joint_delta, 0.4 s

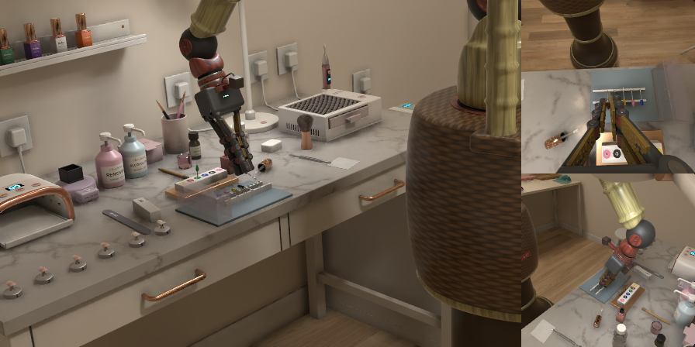R joints 2 55 9 80 6 60 8, 598 10 65, -41 10 -91, 23 97 0, 7. Torso joints 263. Camera -446 1439 676, 54 -77 -34, -83 -55 -7

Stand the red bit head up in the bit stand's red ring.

R467380542619461280558501
